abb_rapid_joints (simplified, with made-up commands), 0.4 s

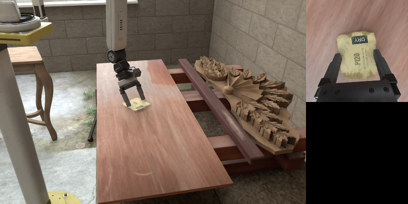R joints -32 74 110 -117 34 7, 461 109 205, 43 -31 -85, -59 -81 0, 64. Camera 683 -803 736, -14 85 -50, 99 16 0
MoveAbsJ [-32.0,73.8,110.1,-117.2,33.9,6.5], v10, fine, tool0;
g_MoveTo 64.0;

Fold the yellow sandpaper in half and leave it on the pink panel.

MoveAbsJ [-32.0,74.8,109.2,-117.5,33.9,6.9], v10, fine, tool0;
